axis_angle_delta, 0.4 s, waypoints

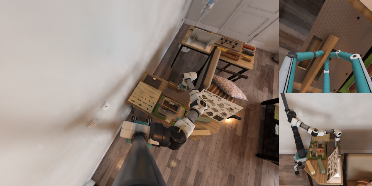R 630 -427 65, -8 3 -100, -95 31 9, 4, tips 0 -11 197, 4 6 196, -4 6 196. Base. Camera 33 1 1212, 35 8 -93, 20 -98 -1

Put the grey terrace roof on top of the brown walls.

position: -2.1 0.6 8.3; rotation: -0.06 1.00 0.03 0.6; gripper: 3.7; thumb: 0.0 2.8 -1.3; index: -2.9 -2.1 -1.8; middle: 2.9 -2.0 -1.7
base: 0.0 0.0 0.0
